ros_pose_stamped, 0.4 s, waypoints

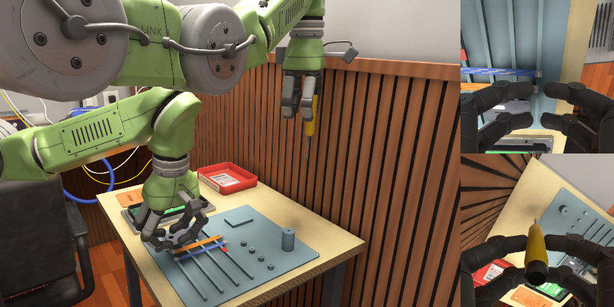R 627 -87 1061, 0 0 -100, -89 -46 0, 11, tips 19 -14 130, 18 13 131, -18 6 130, -18 -6 130. L 376 -7 861, 1 12 -99, -99 13 0, 8, tips 19 13 130, 18 -11 130, -18 -11 130, -18 11 130. Base. Camera 116 -478 1218, 61 72 -34, 76 -65 0
right_pose: {position: {x: 0.6269, y: -0.0866, z: 1.0613}, orientation: {x: 0.854, y: -0.520, z: -0.001, w: 0.001}}
right_gripper: {position: 0.0110}
right_thumb: {thumb_x: 0.0187, thumb_y: -0.0143, thumb_z: 0.1304}
right_index: {index_x: 0.0184, index_y: 0.0127, index_z: 0.1309}
right_middle: {middle_x: -0.0184, middle_y: 0.0060, middle_z: 0.1297}
right_ring: {ring_x: -0.0184, ring_y: -0.0056, ring_z: 0.1297}
left_pose: {position: {x: 0.3755, y: -0.0074, z: 0.8608}, orientation: {x: -0.658, y: 0.750, z: 0.042, w: 0.045}}
left_gripper: {position: 0.0084}
left_thumb: {thumb_x: 0.0186, thumb_y: 0.0132, thumb_z: 0.1304}
left_index: {index_x: 0.0184, index_y: -0.0113, index_z: 0.1300}
left_middle: {middle_x: -0.0184, middle_y: -0.0115, middle_z: 0.1303}
left_ring: {ring_x: -0.0184, ring_y: 0.0114, ring_z: 0.1301}
base: {forward: 0.0000, left: 0.0000, turn_left: 0.000}

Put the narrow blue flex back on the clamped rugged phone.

right_pose: {position: {x: 0.6267, y: -0.0865, z: 1.0615}, orientation: {x: 0.854, y: -0.520, z: 0.000, w: 0.001}}
right_gripper: {position: 0.0000}
right_thumb: {thumb_x: 0.0182, thumb_y: -0.0058, thumb_z: 0.1263}
right_index: {index_x: 0.0224, index_y: -0.0013, index_z: 0.1229}
right_middle: {middle_x: -0.0184, middle_y: -0.0054, middle_z: 0.1222}
right_ring: {ring_x: -0.0184, ring_y: 0.0058, ring_z: 0.1222}
left_pose: {position: {x: 0.3740, y: -0.0085, z: 0.8464}, orientation: {x: -0.656, y: 0.752, z: 0.048, w: 0.039}}
left_gripper: {position: 0.0087}
left_thumb: {thumb_x: 0.0186, thumb_y: 0.0127, thumb_z: 0.1310}
left_index: {index_x: 0.0184, index_y: -0.0128, index_z: 0.1301}
left_middle: {middle_x: -0.0184, middle_y: -0.0121, middle_z: 0.1310}
left_ring: {ring_x: -0.0184, ring_y: 0.0127, ring_z: 0.1303}
base: {forward: 0.0001, left: 0.0000, turn_left: 0.000}
